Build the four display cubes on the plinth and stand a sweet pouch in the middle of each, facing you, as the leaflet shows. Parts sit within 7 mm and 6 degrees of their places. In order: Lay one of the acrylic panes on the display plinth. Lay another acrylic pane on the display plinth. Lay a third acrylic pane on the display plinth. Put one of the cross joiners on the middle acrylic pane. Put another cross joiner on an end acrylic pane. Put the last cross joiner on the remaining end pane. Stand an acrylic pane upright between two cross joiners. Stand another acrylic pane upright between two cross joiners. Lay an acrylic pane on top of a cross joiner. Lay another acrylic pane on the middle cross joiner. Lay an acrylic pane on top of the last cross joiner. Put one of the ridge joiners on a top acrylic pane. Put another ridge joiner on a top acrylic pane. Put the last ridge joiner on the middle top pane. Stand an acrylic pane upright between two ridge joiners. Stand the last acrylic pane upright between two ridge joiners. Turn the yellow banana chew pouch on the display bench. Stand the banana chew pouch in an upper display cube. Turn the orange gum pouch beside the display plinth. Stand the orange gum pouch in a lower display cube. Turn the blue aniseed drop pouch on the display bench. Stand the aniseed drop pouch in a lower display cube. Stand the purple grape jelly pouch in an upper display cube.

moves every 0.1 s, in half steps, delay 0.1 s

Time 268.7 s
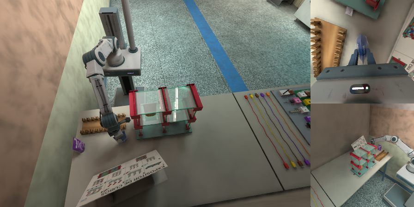C558 R439723327500600500560500420023e412634405

R500508500
R500502500500496500500
hold
hold
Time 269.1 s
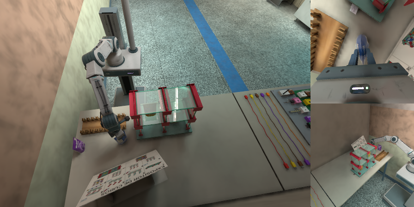C558 R440724327500600500568500427023e411634404

R498502501500500500521
hold
hold
hold
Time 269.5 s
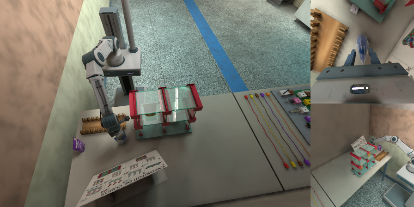C558 R439724327500600500569500427044e411634404

R500494500
R500474500
R500452500
R500442500496498500500
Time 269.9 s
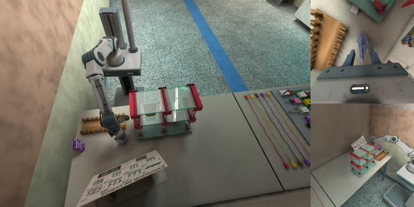C558 R439721327500600500569500427044e411633405

R496442498488496500540
R488438495477488500540
R476434495464480502540
R470442501455474503517
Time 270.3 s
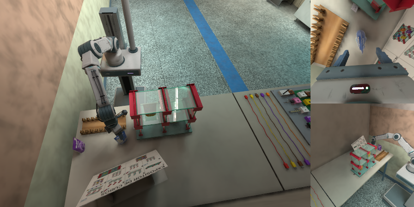C558 R438709326500599488573492432095e409624410

R469456506455470503500
R470476508456466505500
R471490510455462506500
R476506514456458507500
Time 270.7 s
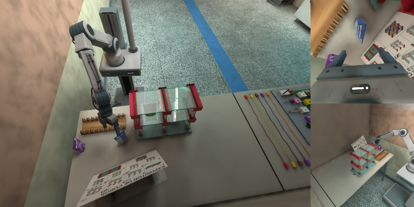C558 R432701327504590457586475455101e403606423

R479514519460456507500
R482522524467450510500
R482528529470448513500
R484530528474450515500
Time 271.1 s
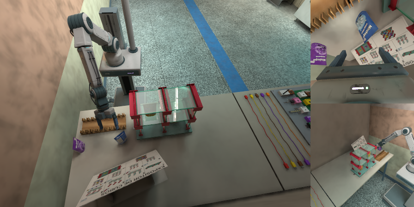C558 R426705332519575436597475499101e403599431

R489530525476456514500
R492534521469456511500
R492538521463456508500
R493540520459452505500
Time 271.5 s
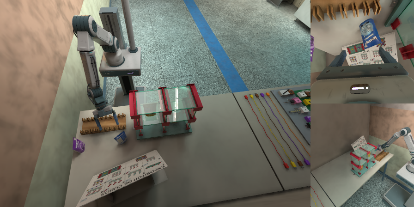C558 R424711337532565431594486530101e407600429

R500540516459450501500
R511542510466454497500
R522542501475462496500e465566451
R531534489486474496500e481552463
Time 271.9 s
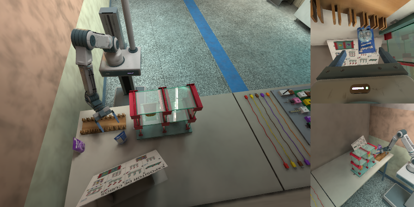C558 R425720340555546430579498561101e404611418

R528524481494486497500
R519512484
R508506493
hold
